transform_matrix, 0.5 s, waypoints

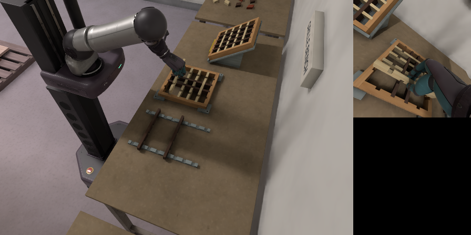R 370 265 870, 4 7 -100, 100 -2 4, 7, tips 14 34 124, 24 55 126, 7 56 126, -10 40 60, -21 38 54. Base. Camera 680 -572 1697, -21 56 -80, 93 36 0
matrix: 0.014 0.999 0.036 0.370 0.998 -0.017 0.066 0.265 0.066 0.035 -0.997 0.870; gripper: 0.007; thumb: 0.014 0.034 0.124; index: 0.024 0.055 0.126; middle: 0.007 0.056 0.126; ring: -0.010 0.040 0.060; little: -0.021 0.038 0.054
base: 0.000 0.000 0.000

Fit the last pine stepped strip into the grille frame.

matrix: 0.003 1.000 0.031 0.370 0.997 -0.005 0.071 0.267 0.071 0.030 -0.997 0.869; gripper: 0.000; thumb: 0.017 0.052 0.118; index: 0.022 0.045 0.122; middle: 0.006 0.047 0.122; little: -0.020 0.038 0.054
